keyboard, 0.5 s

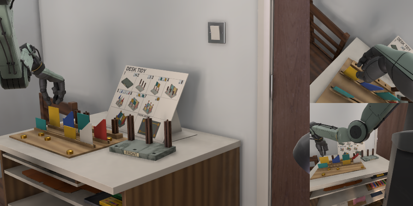R -471 446 2180, 1 100 1, 70 -2 71, 15, tips 20 39 148, 31 73 150, 8 73 150, -13 48 80. Base. Camera 581, -1 21 98, 100 4 0

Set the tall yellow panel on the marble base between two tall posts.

> d1 f17
